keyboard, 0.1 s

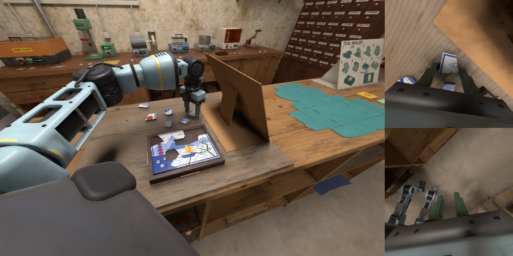R 345 283 -14, 0 100 0, 99 0 -14, 25. L -1 355 518, -1 100 1, 72 2 -70, 57. Base. Head 38 41. Camera 386, 0 66 75, 100 0 0

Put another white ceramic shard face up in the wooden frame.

-
